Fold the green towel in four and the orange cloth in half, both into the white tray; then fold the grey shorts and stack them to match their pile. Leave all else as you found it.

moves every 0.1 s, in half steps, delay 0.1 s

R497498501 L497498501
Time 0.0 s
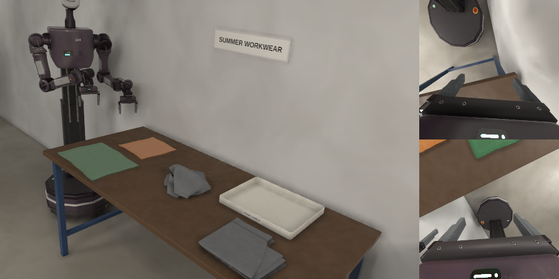C521 R307683844500600500411500454110e227659872 L362709898500600500589500546110e302656956

B500498501
B500494504
B501488509
B502481514
B503474518
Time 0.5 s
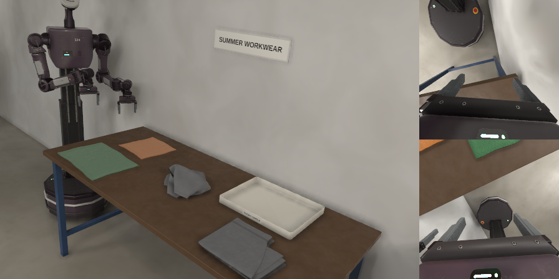C521 R306682843500600500412500453110e226659871 L360709898499600500588500547110e300656956

B503468522
B503463526
B504458530
B505454534
B506449537
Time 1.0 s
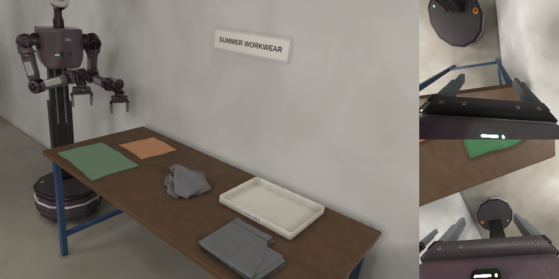C521 R296682837500600500417500444110e215659858 L344709897500600500583500556110e281656949

B507445540
B507441542
R496500498 B507438545
B508435547
B508433548
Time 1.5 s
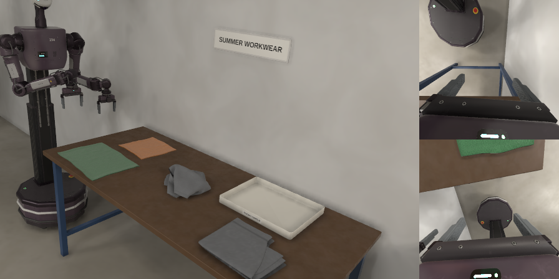C521 R283682826500600500427500431110e200659834 L321709893500600500573500569110e251656935

B508431549
B508430550
B509430551
B509430551
B509431550
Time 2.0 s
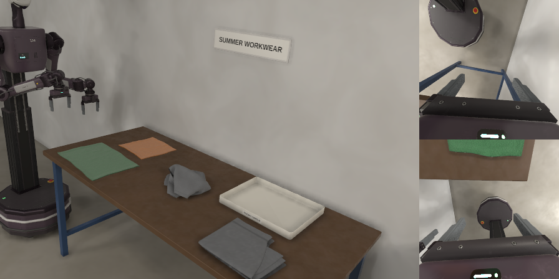C521 R270682810500600500442500419110e187659802 L293709883500600500558500581110e217656910

B508432550
B508433548
B508435547
B507438545
B507442542
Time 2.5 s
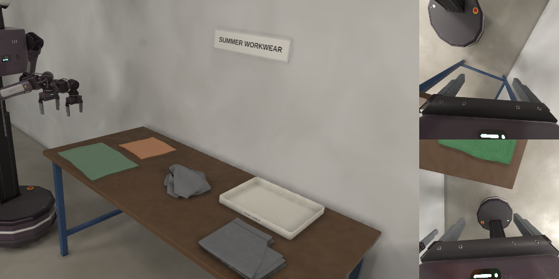C521 R260682792500600500458500409110e180659769 L270709869500600500542500591110e190656881

B506445539
B506449537
B505454534
B504459529
B503464525
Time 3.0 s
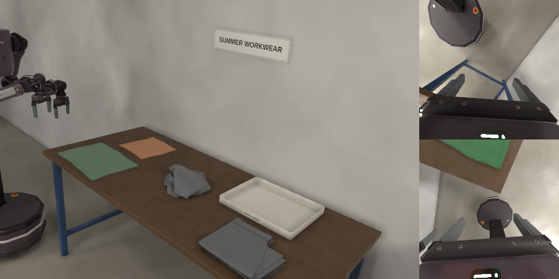C521 R255683778500600500472500404110e179659742 L254709855500600500529500596110e172656854

B503470522
B502476518
B502481514
B501487509
B500494504
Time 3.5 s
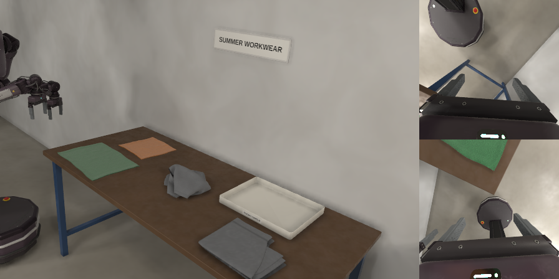C521 R254683770500600500479500402110e180659728 L247709847500600500522500598110e164656839

B501497502
B504495505
B507489511
B510483518
B513477523
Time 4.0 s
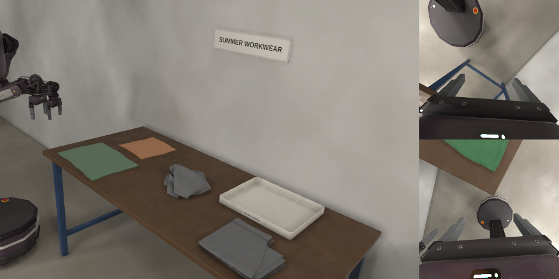C521 R255683770500600499481499402110e182659724 L246710846500600499519501598110e163656835

B517471528
B520466532
B523462537
B526458541
B529455546
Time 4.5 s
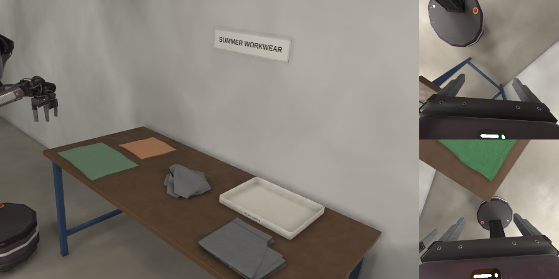C521 R264683760500600500495500400110e199659705 L244709834500600500505500600110e164656812

B531452549
B533448552
B535445554
B536443557
B537442559
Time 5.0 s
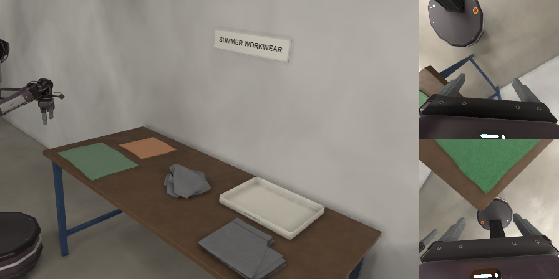C521 R277682750500600500513500401110e220659687 L244709820500600500487500599110e169656787

B538441560
B539441560
B539441560
B539440560
B538441559
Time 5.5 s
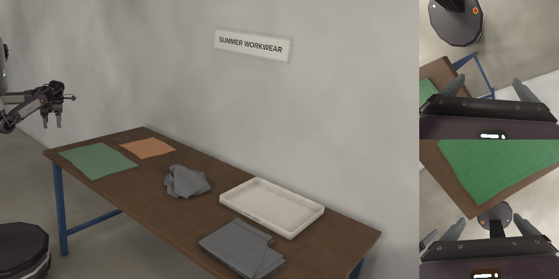C521 R298683742500600500538500407110e263659665 L249709801500600500462500593110e186656747

B537443557
B535445555
B533448553
B531451550
B530453547
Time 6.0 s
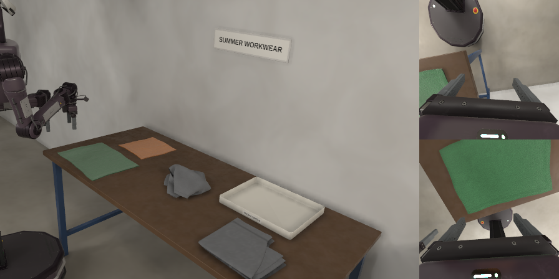C521 R316683739500600500555500416110e292659657 L256709787500600500445500584110e202656725

B527457543
B524461539
B521466534
B518471529
B514476524
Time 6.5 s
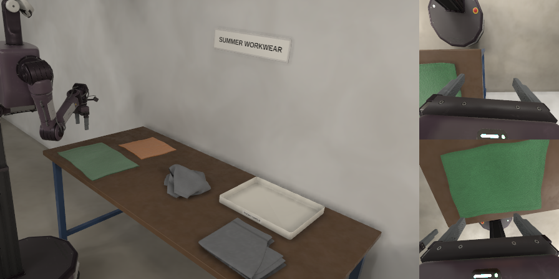C521 R330683739500600500568500426110e323659655 L263709777500600500432500574110e223656705

B511481519
B508486513
B504492508
hold
hold
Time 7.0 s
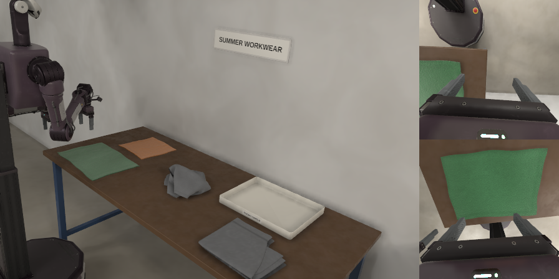C521 R334683740500600500571500430110e331659655 L266709775500600500429500571110e228656700

hold
hold
hold
hold
hold
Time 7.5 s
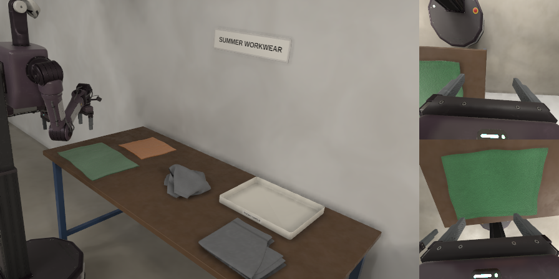C521 R334683740500600500571500430110e331659655 L265709775500600500429500571110e228656700

hold
hold
R508498493500506500496 L510498498500506500496
R517500486500514500489 L521498497500514500489
R527502479500520500500 L532498497500520500500
R533502476500526500481 L539498496500526500481
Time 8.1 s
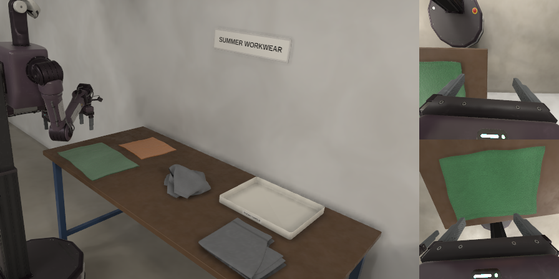C521 R335683739500600500567500426110e332659654 L267709775500600499433500574110e228656701

R537504473500530500500 L544500496502530501500
R537508473500532500492 L546500495503532499492
R536510475500532500500 L546500495501534498500
R534512474501532498494 L546502495498532499494
R534516474501534498500 L544502496500532500500
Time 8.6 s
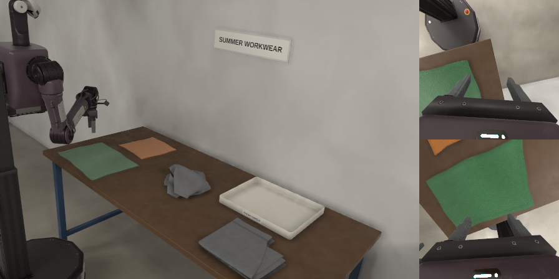C521 R345685732500600500544500410083e335660648 L279710774500600500457500590083e229657706

R533518476500534500494 L542502495500532500494
R532518479500532500500 L542502495500534500500
R530522479500532500495 L542504495501534498495
R530524479500534500500 L540506494501532498500
R529526480500532500495 L538504493500532500495
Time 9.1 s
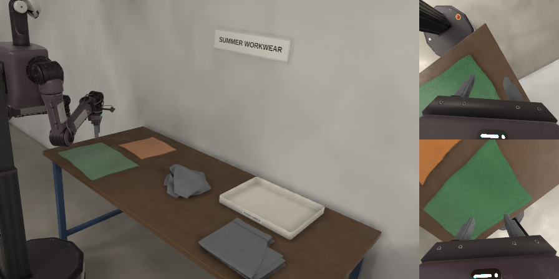C521 R354690727500600500513500401066e337660642 L291711774500600500487500599066e232658710

R526528481500532500500 L537506495500532500500
R524530482501532498496 L537508495501532498496
R523532484501532498500 L536508493501532498500
R523534484500532500497 L536508494500532500497
R523536484500532500500 L533510495500534500500
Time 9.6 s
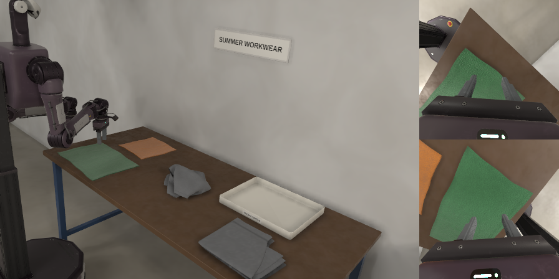C521 R362698722500600500482500402057e337660638 L302713772500600500518500598057e237660713

R522536486500534500500 L534512494501534498500
R519538487500534500500 L534512494501532498500
R517540488501532498497 L532512493500532500497
R517542488501532498500 L531514495500532500500
R518542489500532500500 L529516494500532500500
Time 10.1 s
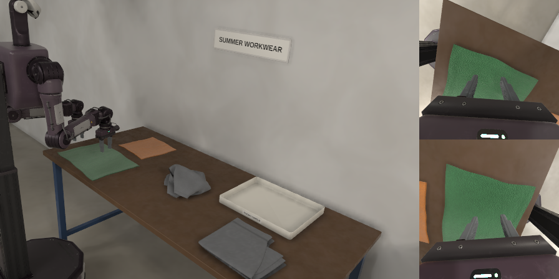C521 R368709719500600500452500412051e334661636 L312717771500600500548500588051e243660714

R516546490500532500500 L529516494501532498500
R515548491501530498500 L529518494501532498500
R512554492501522498500 L528532493500524500500
R510558493500514500500 L525546494500512500500
R506552496 L518548495
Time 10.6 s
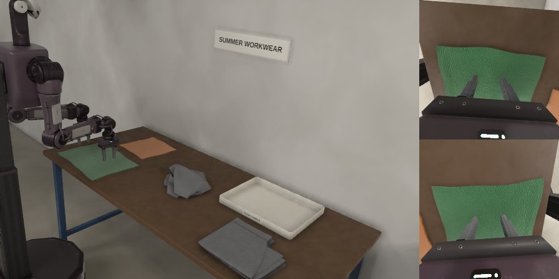C521 R372723716500600500429500429051e329661640 L320723770500600500571500570051e249661716

R503538497 L511538496
R501520498 L503522497
hold
hold
hold
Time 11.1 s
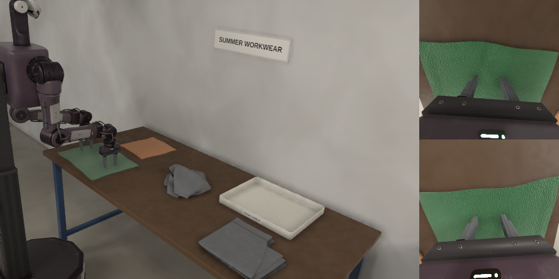C521 R373732716500600500428500431051e326660643 L323732769500600500572500569051e252661716

L498498499500502500500
hold
R501498498
hold
R499496497
hold
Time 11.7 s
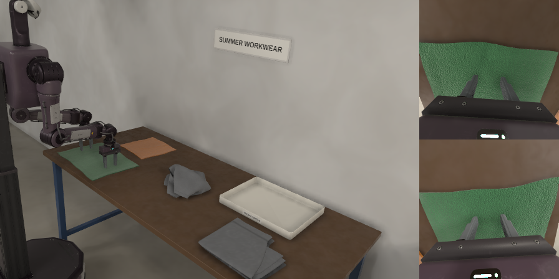C521 R374732716500600500428500431051e326660643 L323732769500600500573500569051e252661716

hold
hold
R498500499
R498502499 L499502497
R500504500 L499504497
R501506498 L498504499
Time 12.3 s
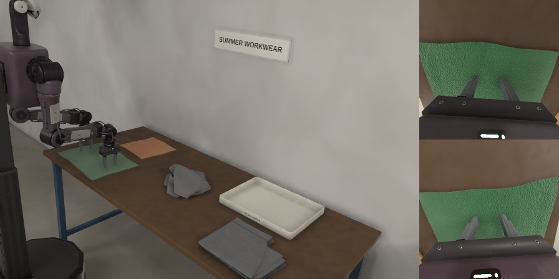C521 R373732716500600500428500431051e326660643 L323732769500600500573500569051e252661716

R499504497 L500502500
R498504499 L501502498
R498502499
L498500499
R499500497 L498502499
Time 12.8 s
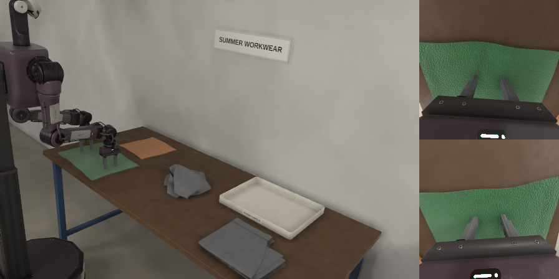C521 R373733716500600500428500431051e326660643 L323733769500600500573500569051e253661716

R499502497
R498502499
R498502499 L498502499
hold
R501502498
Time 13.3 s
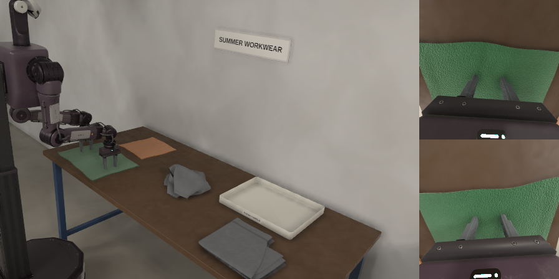C521 R373734716500600500428500431051e325660644 L323734769500600500573500569051e253661715

R501502498500500500490 L499500497500500500492
R498500499500500500490
R498502499500500500490
L500500500
R499502497 L500502500
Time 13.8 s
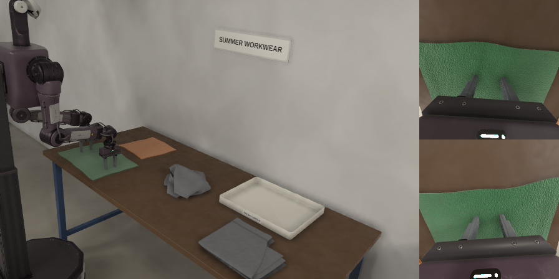C521 R374735716500600500428500431041e325660644 L323734769500600500573500569051e253661715

R499504497
L498502499501500498490
L498502499501500498490
R499504497 L498502499
R499504497500500500503 L499504497502500501510
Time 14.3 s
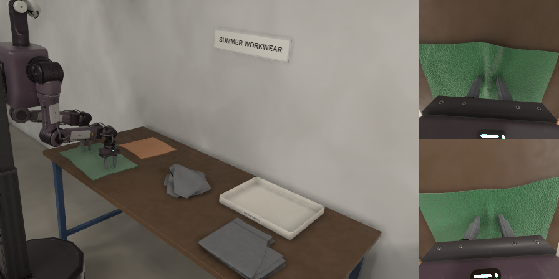C521 R374735716500600500428500431041e325660644 L323735769501600500573500569033e253661715

hold
R499506497 L498502499499500502500
hold
R499504497500500500497
hold
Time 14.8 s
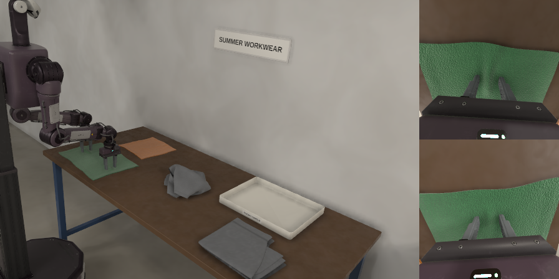C521 R374735716500600500428500431044e325660644 L323735770500600500573500569043e253661716

L499504497
R499506497500500500509
L499502497
hold
R499504497
R497504497500500500492 L499504497500500500491
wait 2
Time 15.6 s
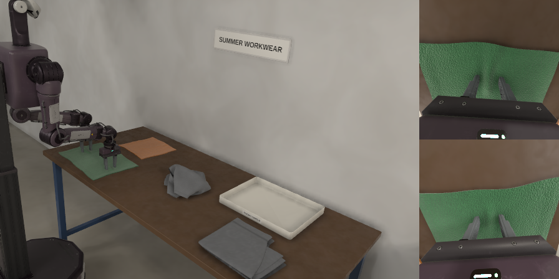C521 R374735716500600500428500431043e325660644 L323735770500600500573500569043e253661716

R499506497
L497502497
hold
R499504497500500500493 L499504497500500500494
hold
hold
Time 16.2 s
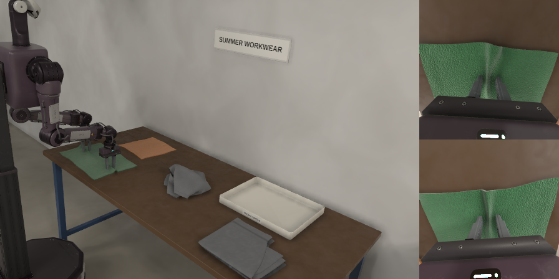C521 R374735716500600500428500431028e325660644 L323735769500600500573500569028e253661716

hold
R500506496500500500492 L498504499500500500493
hold
hold
hold
R497506497500500500493 L498502499500500500492
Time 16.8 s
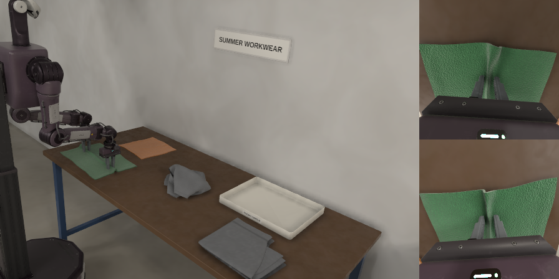C521 R374735716500600501428500431021e325660644 L323735769500600500573500569021e253661716

hold
L497504497
R499504497
R499504497498500499493 L497504497500500500493
R499504497498500499493 L497504497500500500493
L498502499
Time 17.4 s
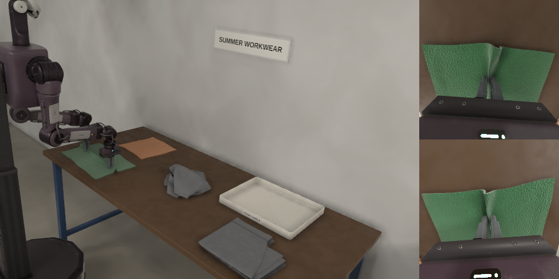C521 R374735716500600500428500431006e325660644 L323735769500600500573499569006e253661715

hold
L498504499
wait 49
R497494497 L498494499
R499482497 L498482499
R501468498 L500468500499500502500
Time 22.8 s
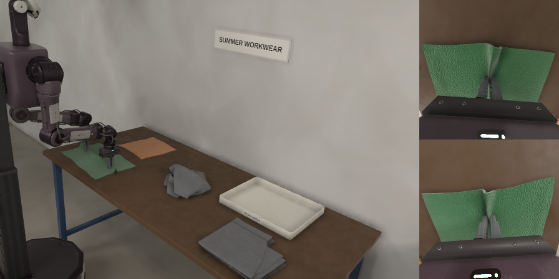C521 R373734716500600500428500431006e325660644 L323734769500600500573499569005e253661715

R502454501 L502454501
R504448502 L505448504
R507446503 L506446507
R508446506499500502500 L509444509
R511446510 L510446511
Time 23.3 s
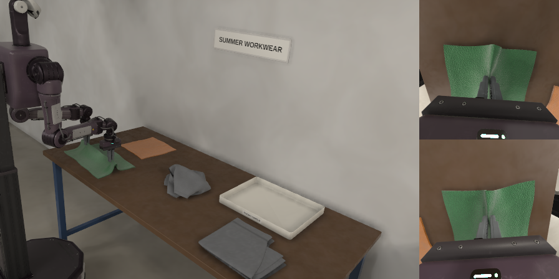C521 R375722717500600500428500431005e330661641 L324722771500600500573500569005e251661718

R516448514 L513448515
R517450515 L515450516
R518452517 L518452517
R520454518 L520454518
R520458518 L520456518
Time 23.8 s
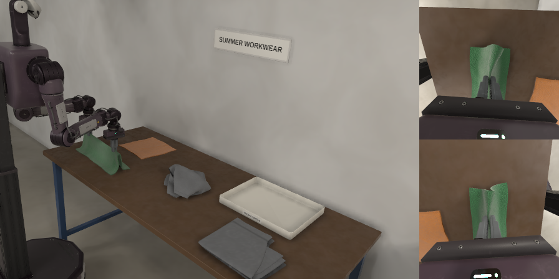C521 R379708721500600500427500431005e339660643 L328708775500600500573500569005e255660724

R520462518 L520462518
R517470515 L517470517
R513478510 L510478511
R505488504 L505488504
hold
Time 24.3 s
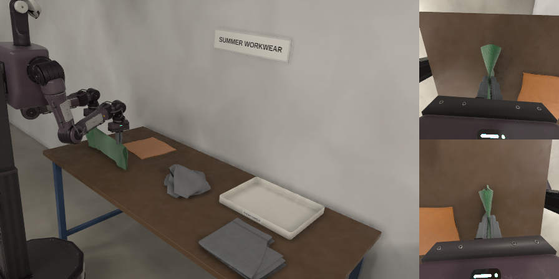C521 R384699726499600499428499431005e345658648 L333699780499600500573501569005e260659729

hold
hold
hold
hold
L496498498
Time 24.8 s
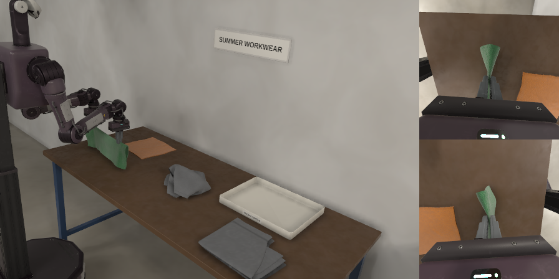C521 R384699726500600500428499431005e345658649 L334699780499600500573500569005e261659729

hold
hold
hold
hold
hold
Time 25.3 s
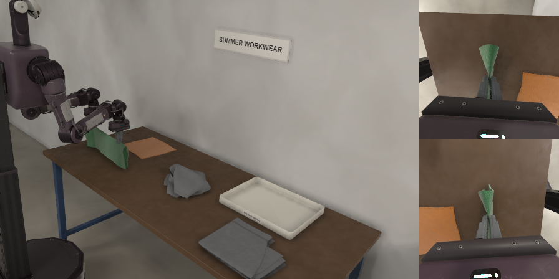C521 R384699726500600500428499431005e345658649 L333699780500600500573500569005e260659729

hold
hold
hold
hold
hold
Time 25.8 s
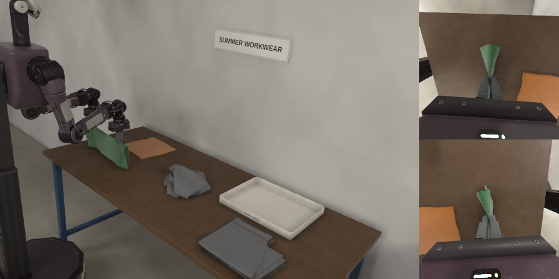C521 R384699726499600500428499431005e345658649 L333699780499600500573500569005e260659729

hold
hold
hold
hold
hold
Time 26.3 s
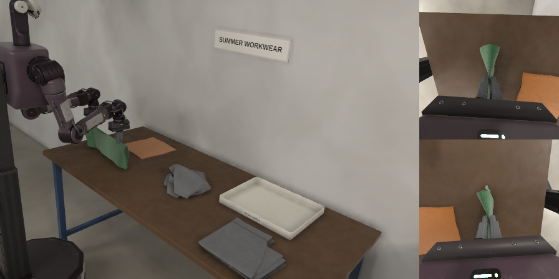C521 R384699726499600500428499431005e345658649 L333699780500600500573500569005e260659729

hold
hold
hold
hold
hold
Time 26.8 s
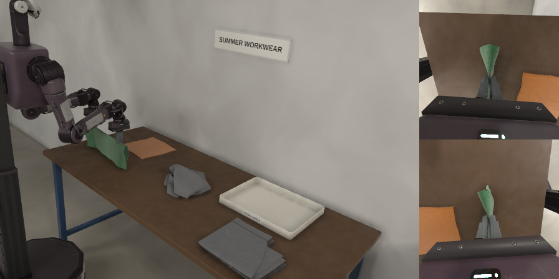C521 R384699726499600500428499431005e345658649 L333699780500600500573500569005e260659729

hold
hold
R493502492503500497500 L493502492501500498500
R484506486504500495500 L487506485504500495500
R477510478505500494500 L479510479508500493500
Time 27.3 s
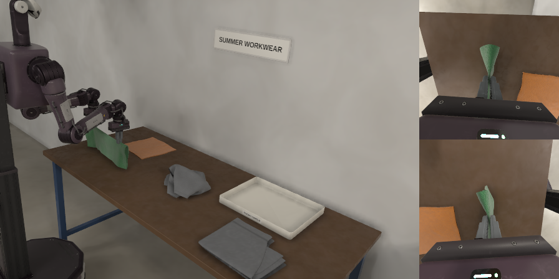C521 R384699726500600501427501431005e344659648 L333699779500600500573500569005e260659728

R474512475509500491500 L474514475509500491500
R472518474511500490500 L472518474509500491500
R472522474510502489500 L472522474510500489500
R472526474510502489495 L472526474510500487500
R472526476512500488500 L472528474512500488500
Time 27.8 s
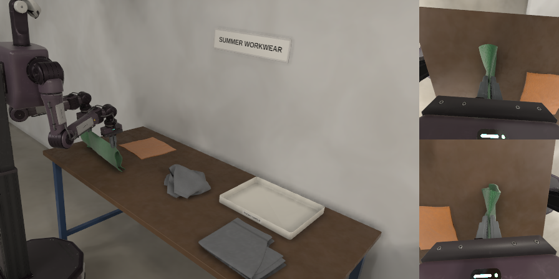C521 R377704719509599508428512432005e337660635 L327704773509599508572488568005e247661719

R474526475512500488500 L474528475511500490500
R474528475510500487500 L474528475510500489500
R475532477510500487500 L475530477510500489500e462488454
R475532477512500488500 L475530477512500488500e465486453
R476530476511500490500 L476530476512500488500
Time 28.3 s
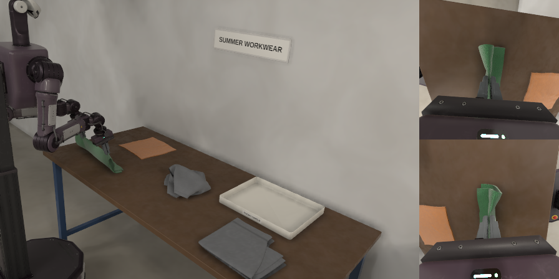C521 R370712713520596518430527434004e325659622 L320712767519597517570474566005e234658707

R476530476510500489500e456484462 L474530475511500490500
R475528477510500487500e463480461 L476528476511500490500
R476530476512500488500e463478461 L476530476512500488500
R474528475512500488500 L474530475510500487500
R474528475512500488500 L472528474510500489500
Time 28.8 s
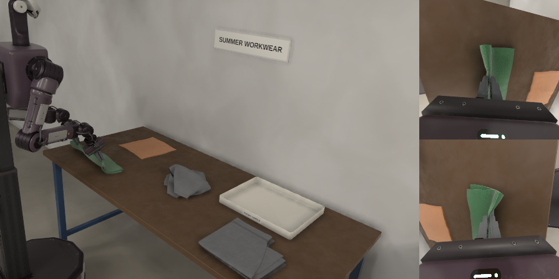C521 R364721707529591528433541438004e312654612 L313721760530591528566459563005e224653695

R474528475510500487500 L474526475511500490500
R474526475510500487500 L474526475512500488500
R473524477512500488500 L473526477510500489500
R476522480511500490500 L477522478509500491500e481480480
R482518483508500493500 L482518483508500493500
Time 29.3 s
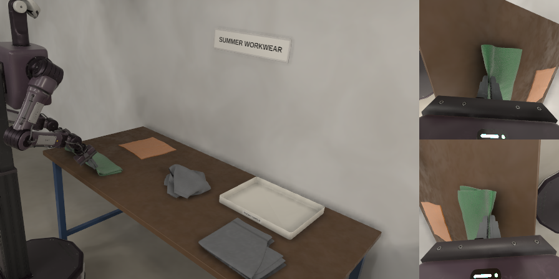C521 R356729700540583538439555443004e306648602 L305729753540584537561446558005e214645688

R488512488505500494500 L486514487505500494500
R493508492
L496502498
hold
hold
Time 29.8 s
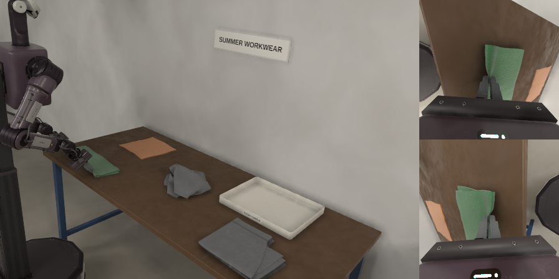C521 R353731697543581540441559445004e305646601 L303731751543581540559441556005e213644687

hold
hold
L503500499
R502500501
hold
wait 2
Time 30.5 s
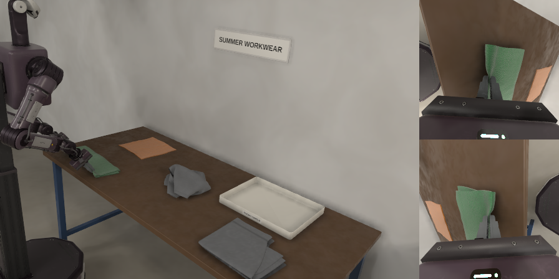C521 R354732698543581540441559445004e306647601 L303731751543581540559442556005e213644687

R500498500500500500520 L500498500502500501519
hold
hold
hold
hold
L498500499
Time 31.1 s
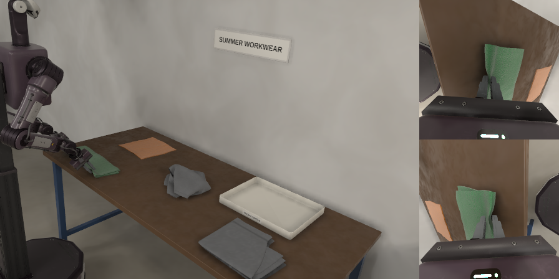C521 R354731698543581540441559445024e306647601 L303731751543581540559442556021e213644687

hold
hold
R497496497 L499496497
R494490495 L495490496
R494490495 L494490495
